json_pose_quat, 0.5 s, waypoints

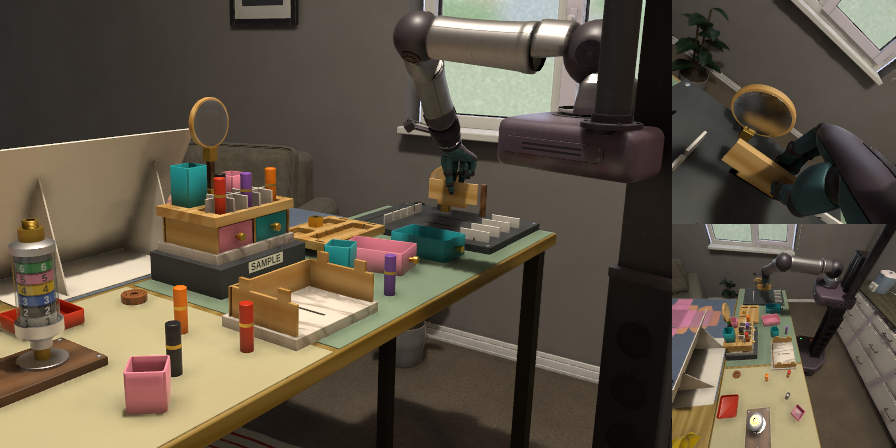R 601 -277 84, 1 -4 -100, 22 -97 4, 1, tips 15 38 124, 24 55 126, 6 54 126, -10 42 57, -22 41 51. Base. Camera -621 1187 452, 73 -64 -24, -65 -76 1
{"arm": {"position": [0.601, -0.277, 0.084], "rotation": [0.018, 0.994, 0.112, 0.004], "gripper": 0.001, "thumb": [0.015, 0.038, 0.124], "index": [0.024, 0.055, 0.126], "middle": [0.006, 0.054, 0.126], "ring": [-0.010, 0.042, 0.057], "little": [-0.022, 0.041, 0.051]}, "base": [0.000, 0.000, 0.000]}

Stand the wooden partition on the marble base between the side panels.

{"arm": {"position": [0.529, -0.174, 0.121], "rotation": [0.019, 0.994, 0.112, 0.000], "gripper": 0.000, "thumb": [0.017, 0.056, 0.118], "index": [0.022, 0.047, 0.123], "middle": [0.005, 0.046, 0.121], "ring": [-0.011, 0.042, 0.056], "little": [-0.021, 0.040, 0.052]}}
